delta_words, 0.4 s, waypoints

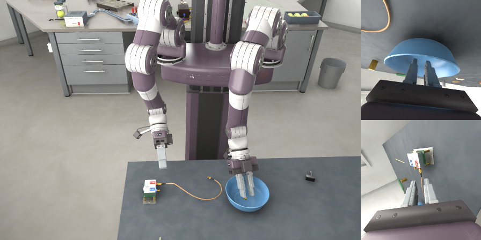R -60 798 802, 12 60 -79, -2 79 61, 20. L 238 828 699, 16 76 -62, 97 0 26, 20. Base. Camera 873, 0 59 81, 100 -1 0

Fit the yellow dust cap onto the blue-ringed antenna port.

R right 0 L down 20 away 1 tipaway 0 B500500500
